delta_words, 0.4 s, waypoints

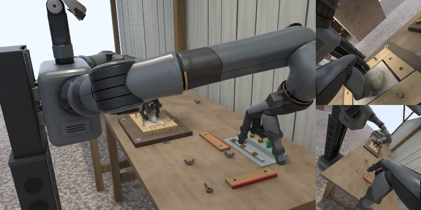R 215 303 555, 0 100 0, -36 0 93, 69, tips 17 -12 122, 29 102 125, 6 44 75, -13 40 66. L -64 478 1247, 1 100 -4, 94 0 35, 42, tips 15 -13 124, 26 -73 125, 6 -70 125, -14 -43 57. Base. Camera 542, -2 32 95, 100 6 0

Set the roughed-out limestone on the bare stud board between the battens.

R right 12 down 4 away 21 cw 6 close 26t500520502i498484500m500500500r500501499 L right 0 tipaway 0 open 5t500502500i500498500m500498500r500500500 B500500500
